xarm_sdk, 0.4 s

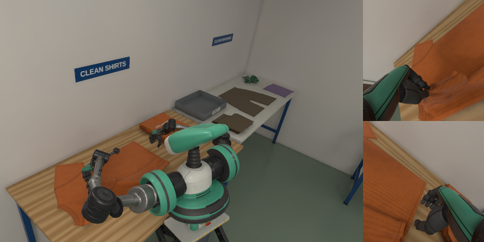R 574 -121 918, 0 1 -100, 97 24 1, 42, tips 15 18 125, 21 75 125, 4 75 125, -12 76 122, -28 78 109. L 398 354 971, -14 -3 -99, -96 -24 14, 0, tips 14 -40 125, 22 -51 126, 2 -47 125, -12 -47 122, -28 -49 110. Base. Camera -589 691 1964, 65 -57 -51, -60 -79 11
right.set_servo_cartesian([574.2, -121.4, 918.4, 179.6, -0.5, 104.0])
right.set_gripper_position(368)
right.move_thumb(15.3, 18.5, 124.6)
right.move_index(20.8, 74.7, 125.2)
right.move_middle(3.6, 75.3, 125.3)
right.move_ring(-12.4, 75.9, 121.6)
right.move_little(-27.7, 77.9, 108.8)
left.set_servo_cartesian([398.0, 354.1, 970.6, 171.8, 0.2, -76.2])
left.set_gripper_position(0)
left.move_thumb(13.8, -39.6, 125.0)
left.move_index(21.8, -50.8, 125.8)
left.move_middle(2.2, -47.1, 125.3)
left.move_ring(-12.4, -46.6, 121.9)
left.move_little(-28.0, -49.3, 109.6)
base.move(0.0, 0.0, 0.0)

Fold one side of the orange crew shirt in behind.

right.set_servo_cartesian([565.6, -121.7, 912.1, 179.6, -0.5, 104.0])
right.set_gripper_position(372)
right.move_thumb(15.1, 17.9, 124.5)
right.move_index(21.0, 75.4, 125.6)
right.move_middle(3.7, 75.4, 125.3)
right.move_ring(-12.5, 75.4, 121.4)
right.move_little(-27.9, 77.6, 109.0)
left.set_servo_cartesian([399.0, 352.9, 969.6, 171.8, 0.2, -76.2])
left.move_thumb(18.9, -72.8, 108.7)
left.move_index(18.8, -30.4, 115.8)
left.move_middle(4.8, -38.6, 120.4)
